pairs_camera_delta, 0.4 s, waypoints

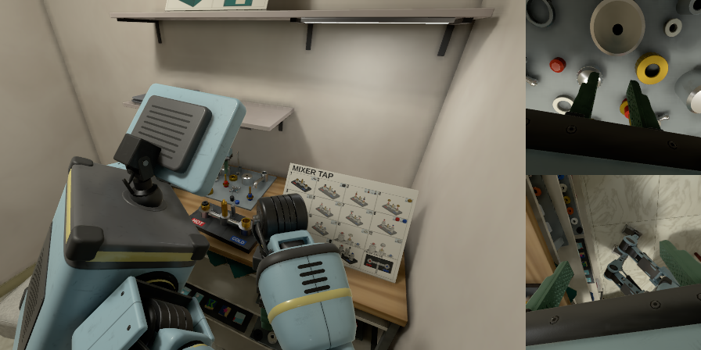R 26 247 508, -2 86 51, -30 48 -83, 110. L -209 -25 1265, 0 86 51, 97 13 -20, 36. Base. Camera 687, 1 -86 -51

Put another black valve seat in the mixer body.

R: position x=+0 y=+0 z=+0 | L: position x=+6 y=-46 z=+38 rotation rx=+6.1 ry=+6.3 rz=+0.4 | base forward=+0 left=+0 turn_left=+0.0
